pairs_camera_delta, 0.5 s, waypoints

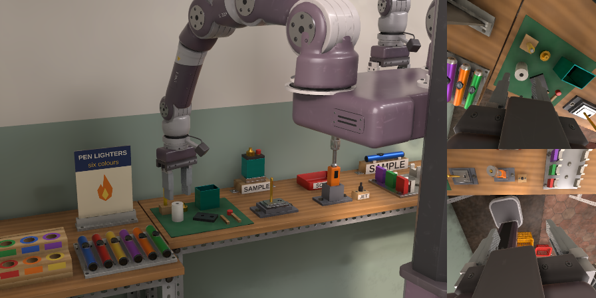R 425 -145 1500, 0 96 28, 84 -15 51, 94. L -119 111 1497, 0 96 28, 76 -18 62, 45. Base. Camera 1408, 0 -96 -28

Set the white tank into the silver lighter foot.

R: position x=+0 y=+0 z=+0 rotation rx=-0.1 ry=+0.0 rz=-0.1 | L: position x=-2 y=+45 z=+15
